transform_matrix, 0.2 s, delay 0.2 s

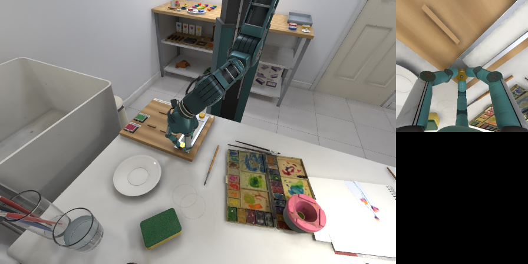R 366 -344 41, 1 0 -100, 31 95 1, 18, tips 0 -18 152, 15 8 151, -15 9 152. Base. Camera 780 -392 539, -67 16 -72, 18 98 5
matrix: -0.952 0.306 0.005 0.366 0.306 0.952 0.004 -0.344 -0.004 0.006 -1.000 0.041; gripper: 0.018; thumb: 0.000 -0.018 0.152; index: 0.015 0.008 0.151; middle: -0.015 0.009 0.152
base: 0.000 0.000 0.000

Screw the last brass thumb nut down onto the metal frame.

matrix: -0.559 0.829 0.002 0.365 0.829 0.559 0.004 -0.344 0.002 0.004 -1.000 0.042; gripper: 0.003; thumb: 0.000 0.002 0.141; index: -0.008 -0.004 0.136; middle: 0.011 -0.007 0.134
